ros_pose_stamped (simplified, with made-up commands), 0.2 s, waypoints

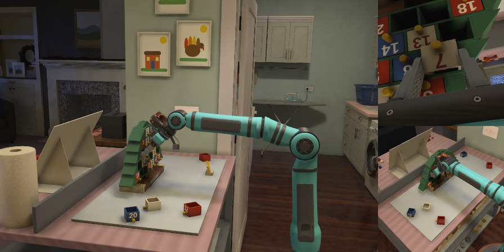R 786 81 189, 68 8 -73, -12 99 0, 50. Base. Camera 71 1576 638, 31 -93 -19, -95 -32 2
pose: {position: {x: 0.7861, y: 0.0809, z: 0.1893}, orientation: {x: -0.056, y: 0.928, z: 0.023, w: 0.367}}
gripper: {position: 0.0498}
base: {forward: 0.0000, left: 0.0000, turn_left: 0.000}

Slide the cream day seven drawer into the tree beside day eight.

pose: {position: {x: 0.7815, y: 0.0809, z: 0.1889}, orientation: {x: -0.056, y: 0.928, z: 0.023, w: 0.367}}
gripper: {position: 0.0648}
